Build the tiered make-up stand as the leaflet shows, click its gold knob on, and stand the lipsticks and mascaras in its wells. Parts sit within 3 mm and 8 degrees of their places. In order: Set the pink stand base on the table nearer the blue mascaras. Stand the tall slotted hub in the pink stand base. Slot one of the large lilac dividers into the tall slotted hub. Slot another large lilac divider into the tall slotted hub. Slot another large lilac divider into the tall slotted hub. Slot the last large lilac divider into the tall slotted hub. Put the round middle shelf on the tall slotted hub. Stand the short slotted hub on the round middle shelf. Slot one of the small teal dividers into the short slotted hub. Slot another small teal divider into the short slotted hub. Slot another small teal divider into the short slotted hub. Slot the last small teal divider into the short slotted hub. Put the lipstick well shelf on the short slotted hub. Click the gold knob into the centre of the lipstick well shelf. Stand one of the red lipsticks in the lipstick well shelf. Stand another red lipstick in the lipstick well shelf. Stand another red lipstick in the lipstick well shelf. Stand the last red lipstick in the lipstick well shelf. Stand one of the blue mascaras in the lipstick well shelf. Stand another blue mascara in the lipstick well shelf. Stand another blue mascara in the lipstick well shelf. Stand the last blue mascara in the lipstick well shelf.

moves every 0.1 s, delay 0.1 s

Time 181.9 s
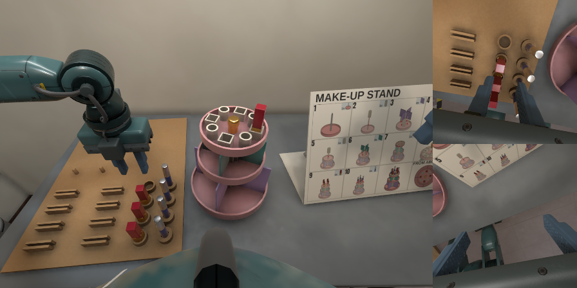C545 R589546297500600500599500484110e634525248 L455589315500600500600500506034e387522285

L497526499
L499516500
hold
hold
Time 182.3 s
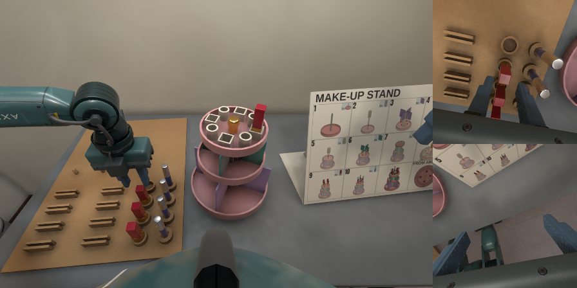C545 R589546297500600500599500484110e634525248 L453599315500600500600500507034e386528285

L500500500
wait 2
L500507500500498500500
L500515500500497500500
L500522500
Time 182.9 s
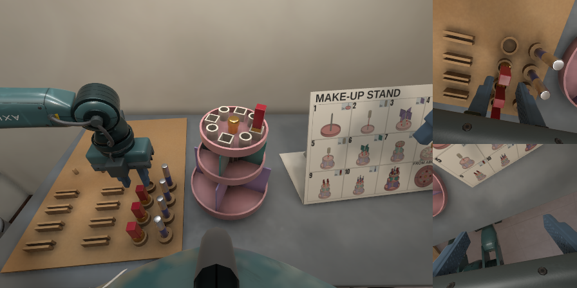C545 R589546297500600500599500484110e634525248 L453599315500600500600500507034e386528285

L500523500500499500500
L500520500
L500514501
L500507501
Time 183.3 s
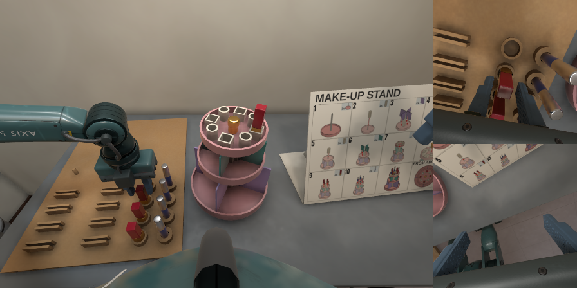C545 R589546297500600500599500484110e634525248 L453609315499600500600501510034e387532287

L500502500
hold
L500500500500500500466
L500500500
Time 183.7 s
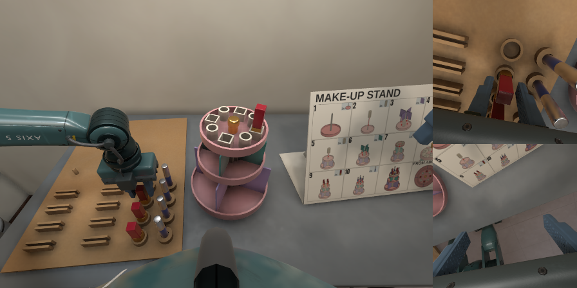C545 R589546297500600500599500484110e634525248 L453611315499600500600501510034e387533287

hold
hold
hold
hold
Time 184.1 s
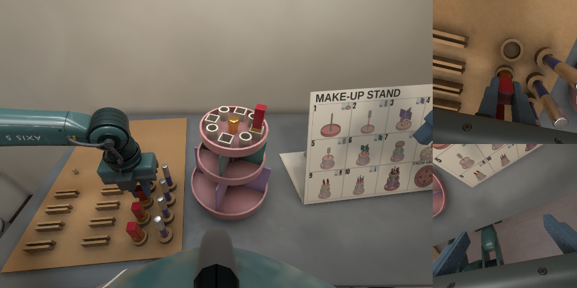C545 R589546297500600500599500484110e634525248 L453611315499600500600501510018e387533287

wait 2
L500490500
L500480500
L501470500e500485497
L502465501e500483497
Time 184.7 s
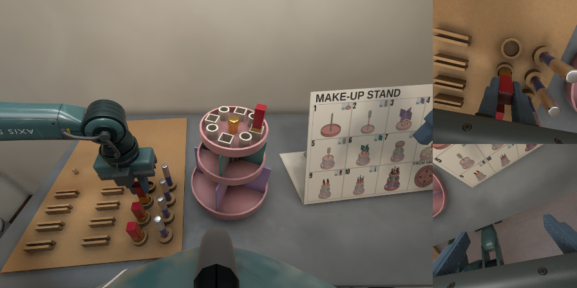C545 R589546297500600500599500484110e634525248 L453605315499600500599501510018e387532286

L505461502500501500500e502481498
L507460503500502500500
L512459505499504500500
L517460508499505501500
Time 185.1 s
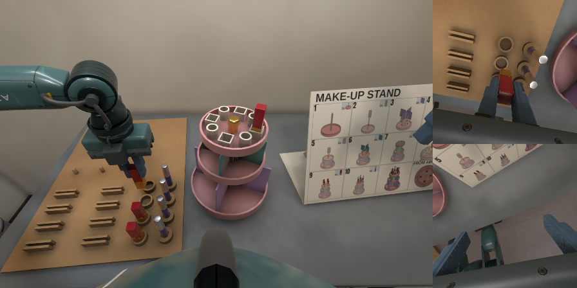C545 R589546297500600500599500484110e634525248 L456588316500600500600500508019e387524285

L523460511500507501500
L528461513500508500500
L532463514500510500500e530480517
L534465515500511500500e534480517
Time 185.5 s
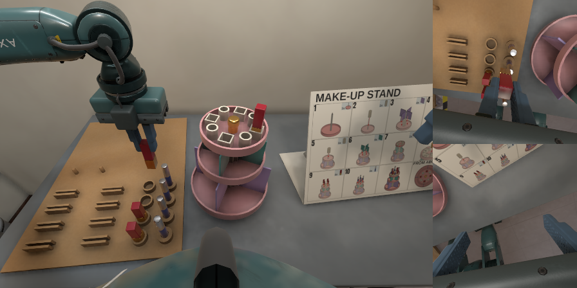C545 R589546297500600500599500484110e634525248 L466572321499600499600501497018e396516291

L536465516500511500500e536481516
L536465516500511500500e537483514
L536464516500511500500
L535465516501510499500
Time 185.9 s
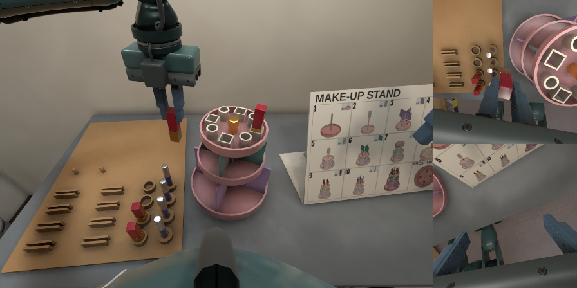C545 R589546297500600500599500484110e634525248 L481557328498600499598501481018e411508298

L533468516501510499500
L530473514500509500500
L525487511500507500500
L519502508501505500500
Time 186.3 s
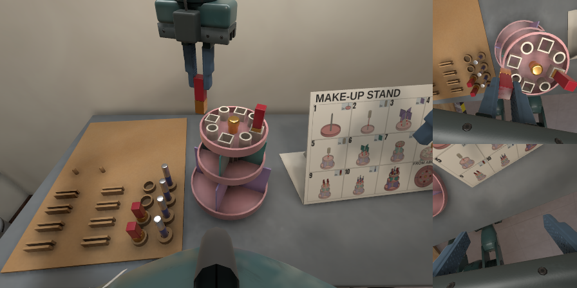C545 R589546297500600500599499484110e634525248 L495544334499600499594501467018e427503301

L510512505501503500500
L504514502
L500510501
hold
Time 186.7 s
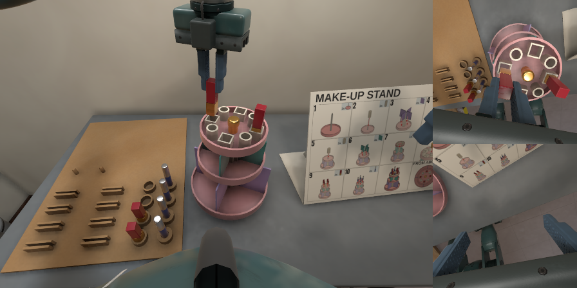C545 R589546297500600500599500484110e634525248 L499548335499600500593501464018e433505303

hold
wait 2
L500502500501501498500
L500505500502502497500
L500506500
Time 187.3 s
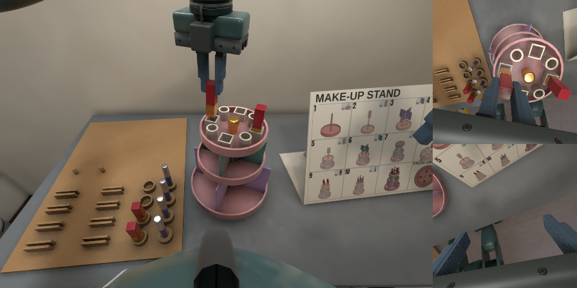C545 R589546297500600500599500484110e634525248 L499549336500600501593501463018e432506303

L500506501
L500506501
L500506500
L500508499
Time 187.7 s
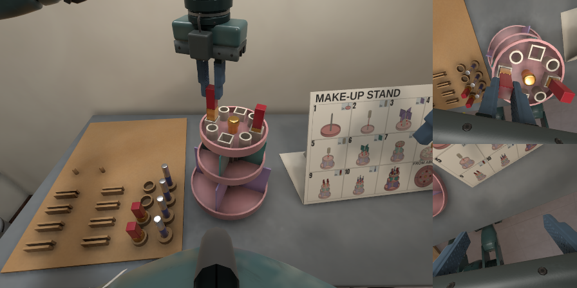C545 R589546297500600500599500484110e634525248 L499552336501600502593499462018e430507304

L500511500e498501500
L500511500
L500507500
L500504500
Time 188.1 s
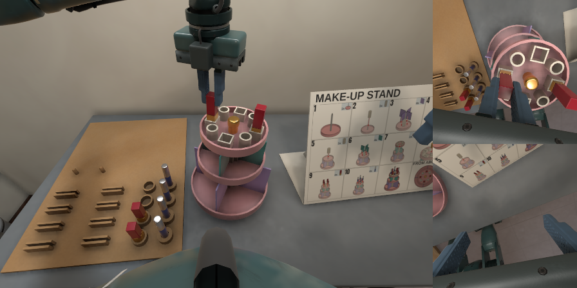C545 R589546297500600500599500484110e634525248 L499556336501600502593499462018e430508304

hold
hold
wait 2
L500501500500500500516
hold
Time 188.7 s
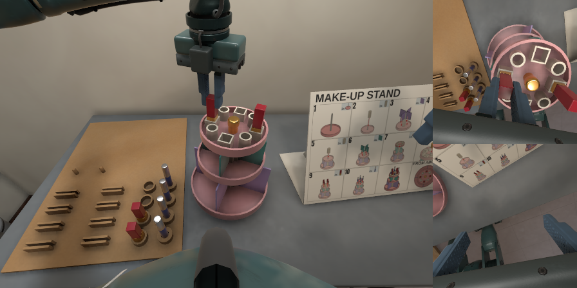C545 R589546297500600500599500484110e634525248 L499557336501600502593500462018e430508304

hold
hold
L500494500
L500484500
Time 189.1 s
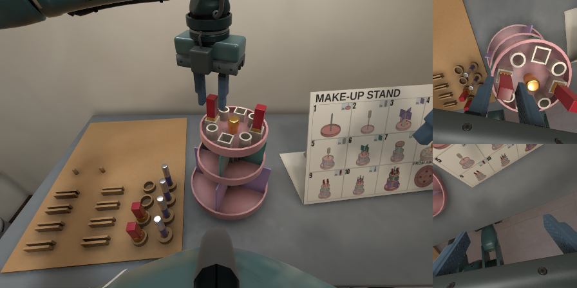C545 R589546297500600500599500484110e634525248 L499557336501600502593500462034e430508304

L498475498500499500500
L495469496
L488477492500497500500
L480496485499494500500
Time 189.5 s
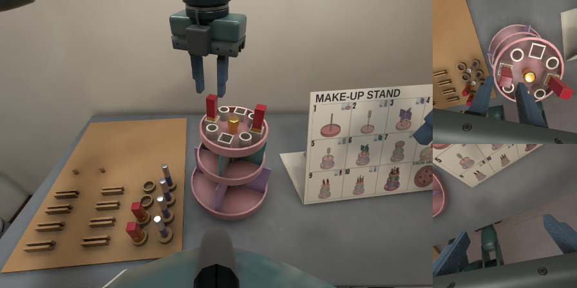C545 R589546297500600500599500484110e634525248 L498549335501600502593500463034e430505303

L474516481499492501500
L470529478499491501500
L468536477500490500500e461511489
L467538476499490500500
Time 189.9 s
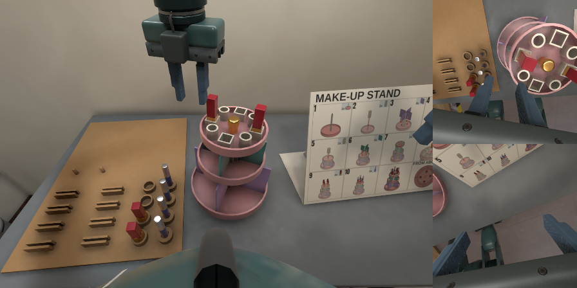C545 R589546297500600500599500484110e634525248 L488551328500600501596500473034e418506300

L467537476499490500500
L467537476499490501500
L468536477499491501500
L468537476499491500500
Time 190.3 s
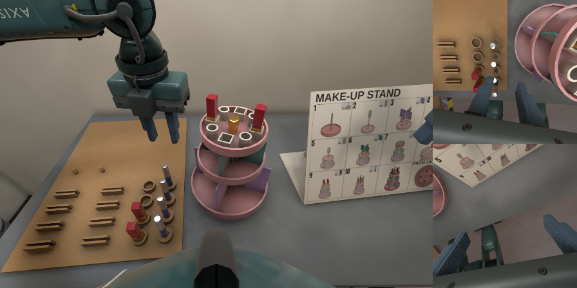C545 R589546297500600500599500484110e634525248 L475565319500600501599500486034e402512294

L468537476499490500500e469515479
L468537477499490501500e471515478
L474536481499492501500
L480539485499494500500
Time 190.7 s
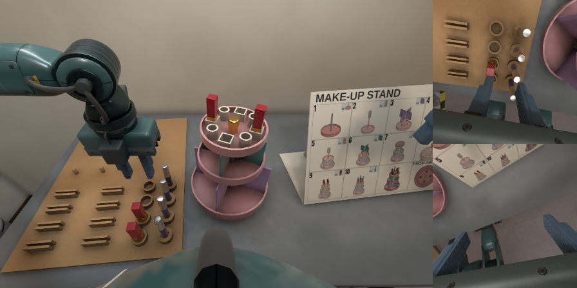C545 R589546297500600500599500484110e634525248 L460583307500600500600500502034e389519286

L488534491500497500500
L495525496
L499514500
L500506501
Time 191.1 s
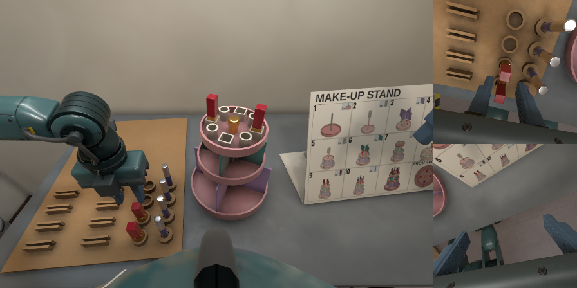C545 R589546297500600500599500484110e634525248 L454596303500600500600500507034e384527282

hold
L500500500
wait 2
L500507500500498500500
L500515500500497500500
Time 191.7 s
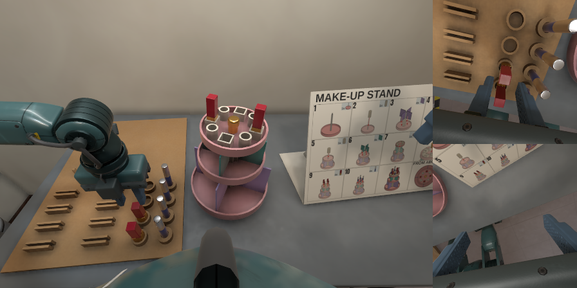C545 R589546297500600500599500484110e634525248 L454599303499600500600501507034e384528282

L500522500500497500500
L500524500
L500520500
L500513500e502501503
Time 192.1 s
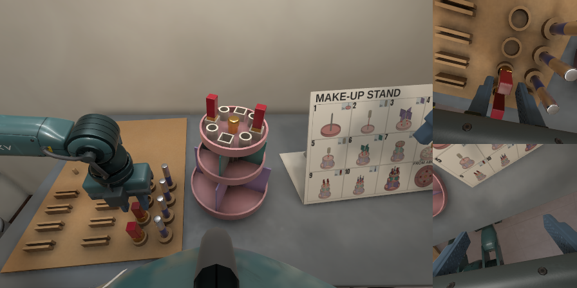C545 R589546297500600500599500484110e634525248 L454607303499600499599501511034e385532284

L501507500e503499503
hold
hold
L499499500500500500466
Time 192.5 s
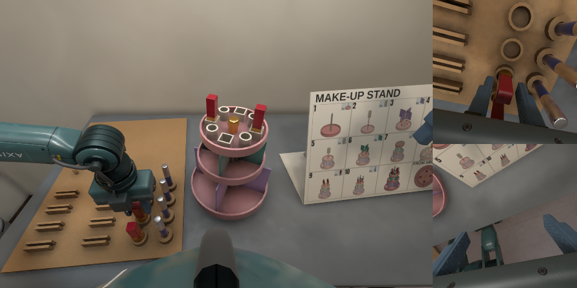C545 R589546297500600500599500484110e634525248 L454611303499600500599501511034e386532285

hold
L500500500
hold
hold
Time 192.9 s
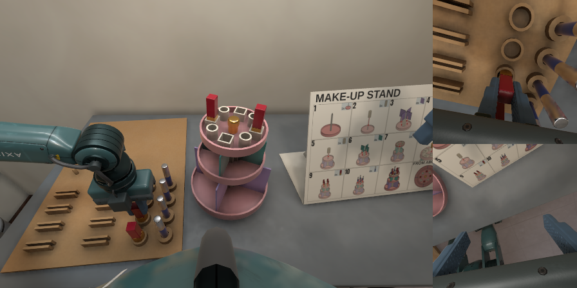C545 R589546297500600500599500484110e634525248 L454611303499600500599501511019e385532285

hold
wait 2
L500490500
L500480500
L501470500
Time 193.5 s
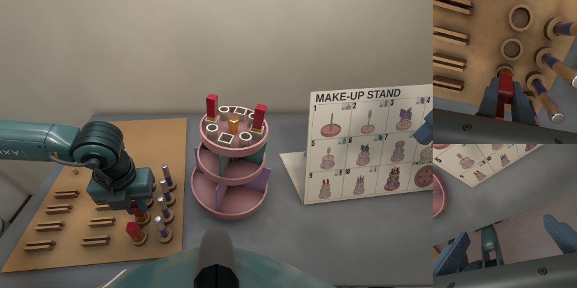C545 R589546297500600500599500484110e634525248 L454608303499600500599501511018e385532285

L502464500500501500500
L505461502499502500500
L509459503499502500500
L515459505500504500500e510478506
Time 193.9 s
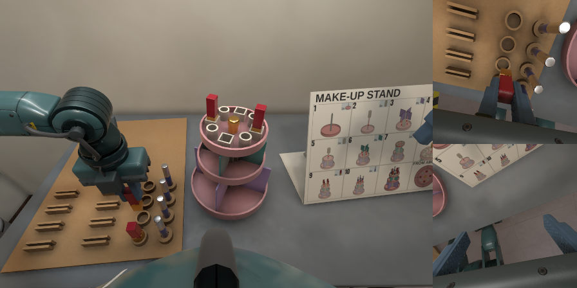C545 R589546297500600500599500484110e634525248 L456593304500600499600501509018e385526283

L520459506500505500500e516476510
L526461508500507500500e523477515
L532462510500509500500e528478518
L536463511500510500500e533479520
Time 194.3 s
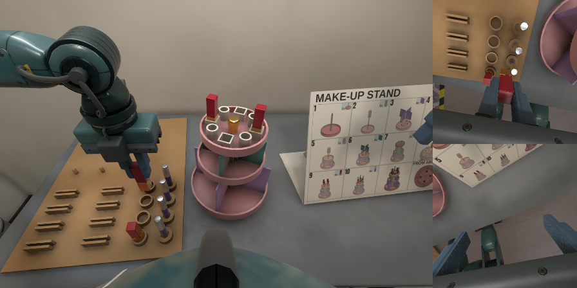C545 R589546297500600500599500484110e634525248 L465575307499600499600501500018e391516287

L538465511500510500500e536480519
L539466512500510500500e537482517
L539466513500511500500e539483514
L540465513500511499500e539484512
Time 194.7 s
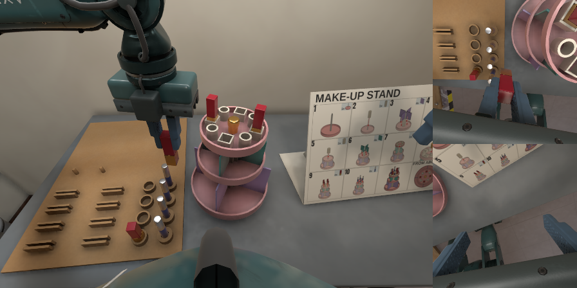C545 R589546297500600500599500484110e634525248 L481560312499600499599501485018e407508295

L540465512500511499500e539484509
L537468511501510499500
L534473511501509500500
L528486509500507500500
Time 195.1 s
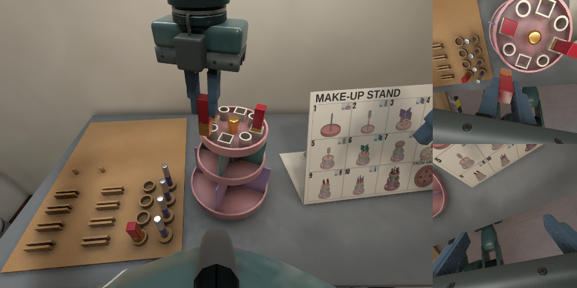C545 R589546297500600500599500484110e634525248 L498546317500600499595500470018e423501299

L521501507500505500500
L511512504
L504515501500501499500
L501510500500501499500
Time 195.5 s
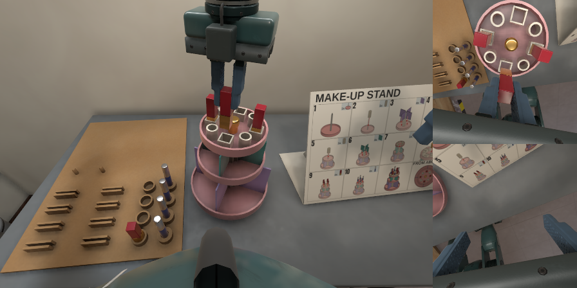C545 R589546297500600500599500484110e634525248 L505547319499600499593500464018e433501301

hold
L500501500
hold
hold
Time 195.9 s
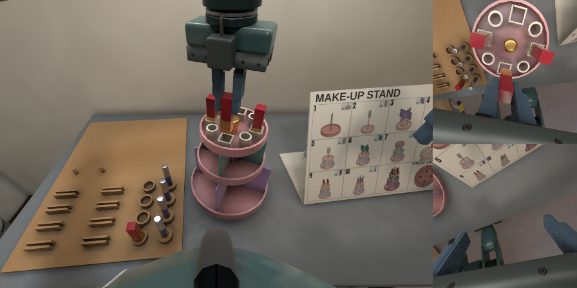C545 R589546297500600500599500484110e634525248 L506548319500600499593500463018e433502302

hold
L500504500500500501500
L499508500500501501500
L500510500
L500509501
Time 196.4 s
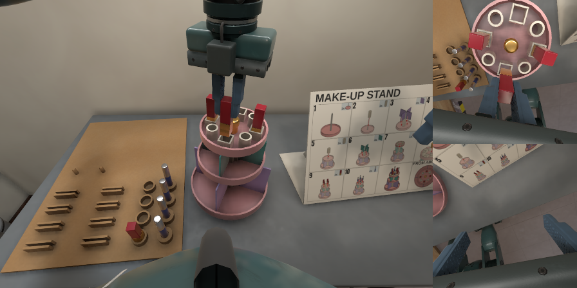C545 R589546297500600500599500484110e634525248 L505551319499600499593500463018e433503302

L500508501
L500506500
L500505500
L500505500499500500500
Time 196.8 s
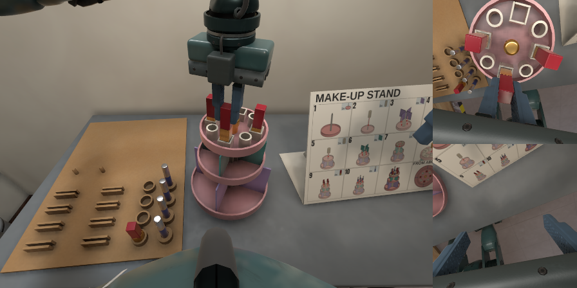C545 R589546297500600500599500484110e634525248 L505554319499600499593500462018e433505303

L500508500
L500510500
L500510500
L500508500
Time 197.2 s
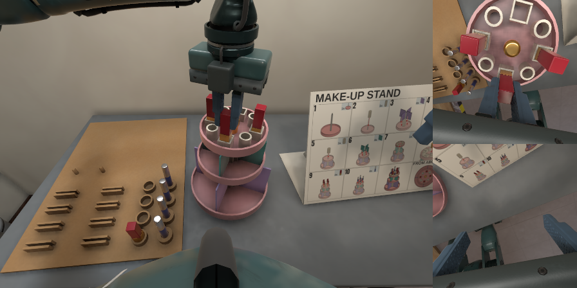C545 R589546297500600500599500484110e634525248 L505557319499600498593500462018e433506304

Le500498499
hold
hold
hold
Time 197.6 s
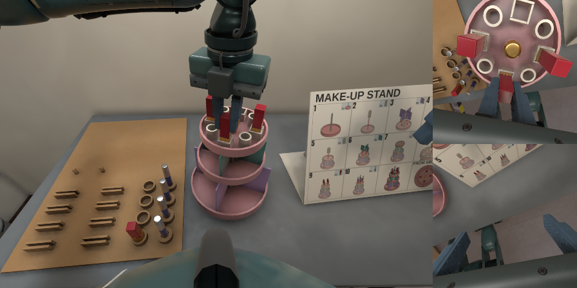C545 R589546297500600500599500484110e634525248 L505559319499600498593500463018e432506304

hold
L500501500500500500516
hold
hold
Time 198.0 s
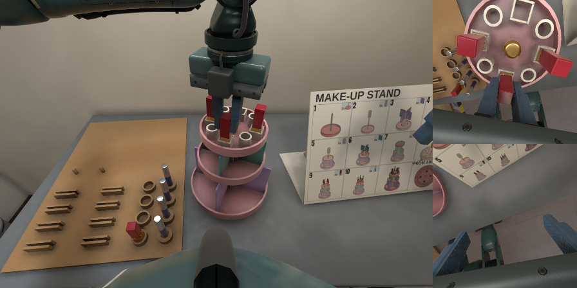C545 R589546297500600500599500484110e634525248 L505559319499600498593500462024e432506304

hold
hold
hold
L500494500
L500483500
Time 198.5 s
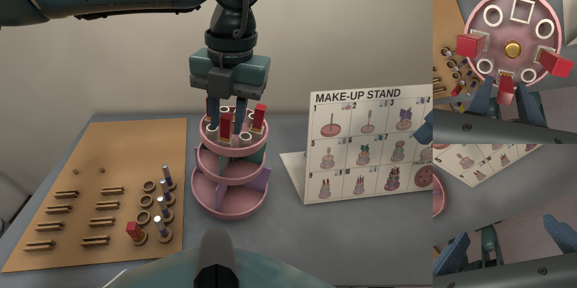C545 R589546297500600500599500484110e634525248 L505559319499600498593500462034e432506304

L499472499
L496465498500499500500
L489471494499497501500
L480488489497495502500
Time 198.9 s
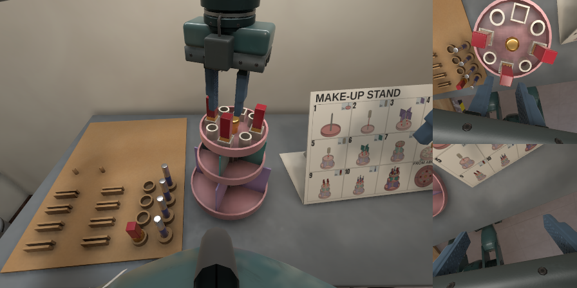C545 R589546297500600500599500484110e634525248 L505549319499600498593500463034e433502302

L472510484495493502500
L466527481494491502500e465510496
L463535479493490502500e462513494
L462537478493490502500
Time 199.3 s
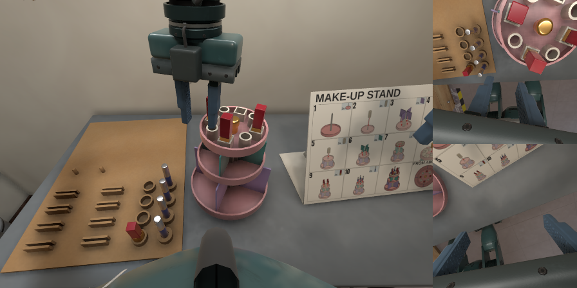C545 R589546297500600500599500484110e634525248 L492552312497600491597500474034e422503300

L462537478493490501500
L463537479494490501500
L463537479494490501500
L463537478493490501500e464521483
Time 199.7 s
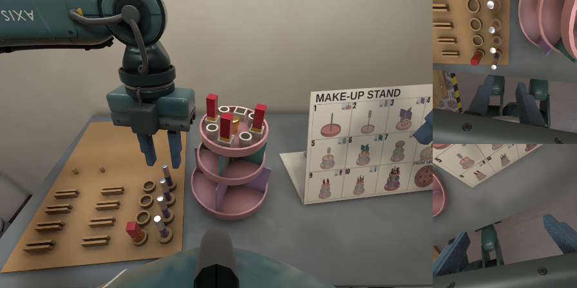C545 R589546297500600500599500484110e634525248 L476568302498598482599500489034e406511296

L463537479493490501500e465521480
L464537479493490501500e465522477
L469537482494492500500
L478538487496494500500
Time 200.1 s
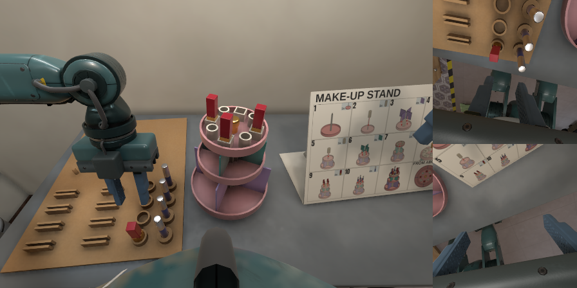C545 R589546297500600500599500484110e634525248 L461584293501596472600501504034e391521288

L486535492498496500500
L493527497
L498515500
L500506500
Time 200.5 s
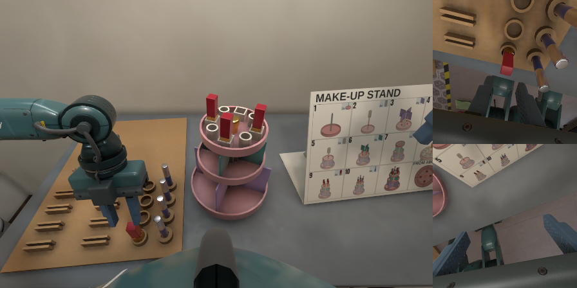C545 R589546297500600500599500484110e634525248 L455597290502595469600500508034e384529283

hold
L500500500
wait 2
L500508500
L501517500500499501500
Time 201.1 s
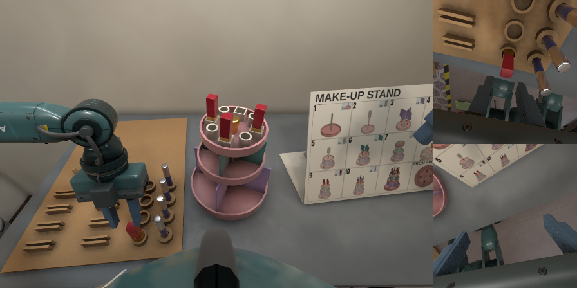C545 R589546297500600500599500484110e634525248 L455598290502595469600500508034e385530283

L501523500e504506506
L500524500
L500521500
L500515500
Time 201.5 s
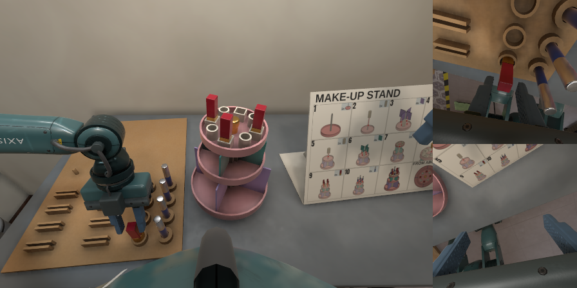C545 R589546297500600500599500484110e634525248 L455607290501595469600501509034e386533285

L500507500
L500502500
hold
L500500500500500500466
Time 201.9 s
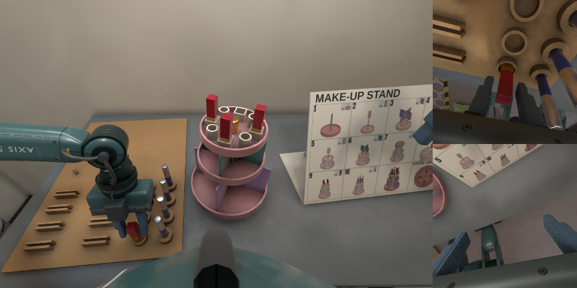C545 R589547297500600500599500484110e634525248 L455611290501595469600501509034e386535286

hold
hold
hold
hold
